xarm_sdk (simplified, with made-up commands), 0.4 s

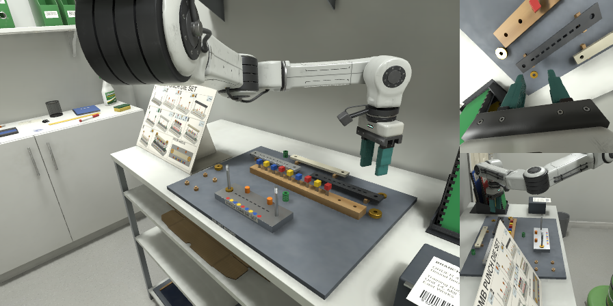R 847 -70 102, -1 0 -100, 44 90 0, 44. Base. Camera 169 -333 443, 58 71 -40, 75 -66 -7
arm.set_servo_cartesian([847.0, -69.6, 101.9, -179.8, -0.4, 153.8])
arm.set_gripper_position(396)
base.move(0.0, 0.0, 0.0)

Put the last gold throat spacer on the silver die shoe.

arm.set_servo_cartesian([869.0, -93.2, 50.2, -180.3, 0.0, 159.5])
